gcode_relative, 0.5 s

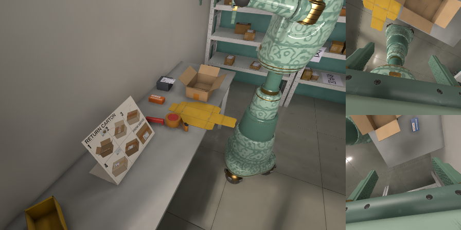R 536 -376 1388, -1 -1 -100, 93 -38 0, 110. L 344 4 1388, 1 0 -100, -1 -100 0, 110. Base. Camera 397 1389 1725, 17 -75 -63, -97 -23 0

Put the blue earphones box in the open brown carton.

T1 G91 G1 X0.0 Y-0.1 Z-12.9
T2 G91 G1 X0.1 Y0.4 Z-12.9
